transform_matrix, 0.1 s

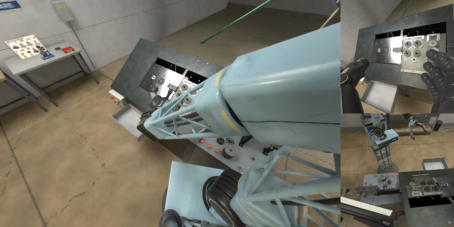R 465 306 1492, 93 -2 -37, -17 -90 -40, 121, tips 0 -75 177, 30 70 178, 0 70 178, -30 70 178. Base. Camera 14 216 1940, 60 10 -80, 16 -99 0
matrix: 0.323 -0.175 0.930 0.465 -0.433 -0.901 -0.019 0.306 0.842 -0.396 -0.367 1.492; gripper: 0.121; thumb: 0.000 -0.075 0.177; index: 0.030 0.070 0.178; middle: 0.000 0.070 0.178; ring: -0.030 0.070 0.178
base: 0.000 0.000 0.000

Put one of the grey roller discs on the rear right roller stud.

matrix: 0.356 -0.283 0.890 0.468 -0.554 -0.832 -0.043 0.287 0.753 -0.478 -0.453 1.481; gripper: 0.119; thumb: 0.000 -0.072 0.176; index: 0.030 0.069 0.178; middle: 0.000 0.069 0.178; ring: -0.030 0.069 0.178
